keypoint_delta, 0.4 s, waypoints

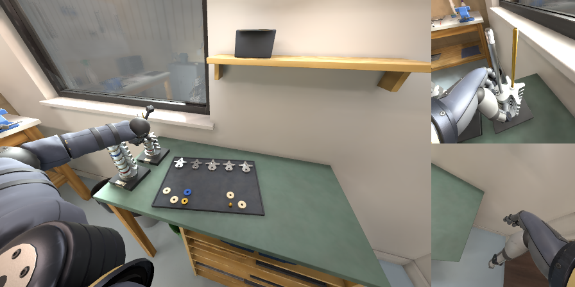R 545 275 132, 0 100 0, 51 0 86, 96, tips 15 -12 123, 21 106 124, 4 106 125, -13 107 122, -28 104 102. L -356 433 617, 15 85 50, 96 0 -28, 33, tips 14 -15 110, 16 -79 109, 6 -45 63, -10 -43 56, -22 -42 51. Base. Head 30 36. Camera 554, 0 59 81, 100 0 0

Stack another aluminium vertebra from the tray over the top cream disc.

R500500500 L500500500505500499496500502t500502502i500497503m500502511r500502508l501503507 B500500500 E500500
